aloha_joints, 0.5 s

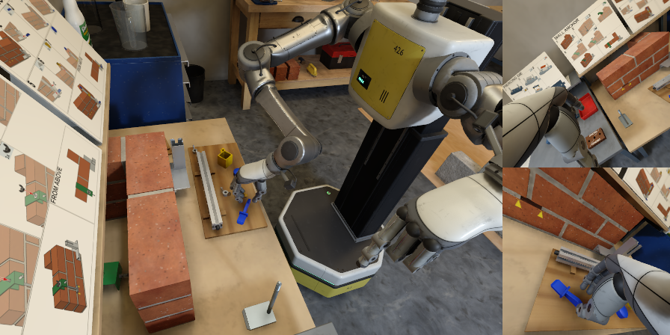R joints 77 9 -94 98 45 -99 135, 550 123 55, 0 0 -100, 90 -44 0, 26, tips 15 30 134, 25 72 135, 6 72 135, -11 72 131. L joints 3 79 32 127 80 -93 31, 475 516 383, 0 0 -100, -100 0 0, 73, tips 9 10 133, 17 -112 134, 7 -47 81, -11 -44 72. Torso joints 666. Base. Camera 774 637 732, -28 -66 -70, -95 31 9
[0.048, 1.381, 0.553, 2.213, 1.404, -1.624, 0.546, 0.71, 0.009, 0.010, 0.133, 0.017, -0.112, 0.134, 0.007, -0.047, 0.081, -0.011, -0.044, 0.072, 1.335, 0.158, -1.647, 1.709, 0.788, -1.735, 2.363, 0.25, 0.015, 0.030, 0.134, 0.025, 0.072, 0.135, 0.006, 0.072, 0.135, -0.011, 0.072, 0.131, 0.666, 0.000, 0.000, 0.000]

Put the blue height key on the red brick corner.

[0.049, 1.382, 0.553, 2.213, 1.405, -1.624, 0.546, 0.71, 0.009, 0.010, 0.133, 0.017, -0.113, 0.135, 0.007, -0.047, 0.081, -0.011, -0.044, 0.071, 1.310, 0.138, -1.692, 1.664, 0.759, -1.691, 2.376, 0.24, 0.015, 0.030, 0.134, 0.025, 0.071, 0.135, 0.006, 0.072, 0.135, -0.011, 0.073, 0.131, 0.666, 0.000, 0.000, 0.000]
